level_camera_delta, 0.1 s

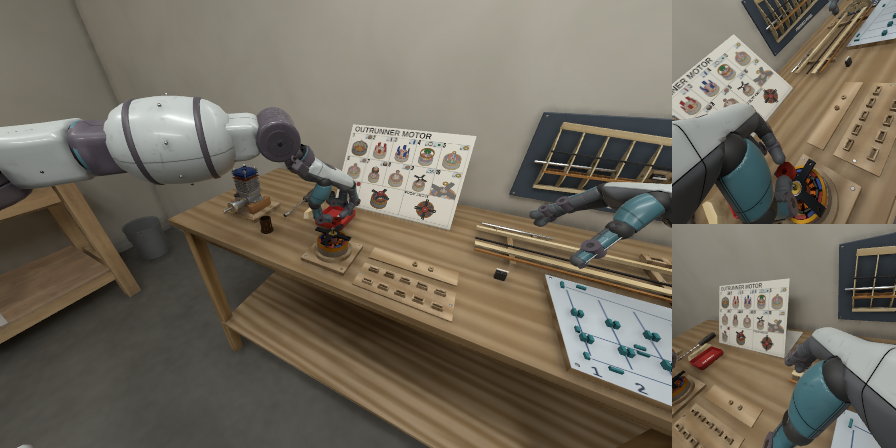R 413 254 366, -66 74 15, 24 1 97, 119, tips 21 -14 152, 30 130 154, 6 130 154. L 0 323 530, 2 100 1, -85 2 -52, 9, tips 24 -36 134, 27 -76 136, 9 -55 79. Base. Head 29 32. Camera 432, 0 54 84, 100 0 0

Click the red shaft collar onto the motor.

R501500500t500500500i500500500m500500500 L492509503500500501491t501490496i501510496m500500500 B500500500 E500500
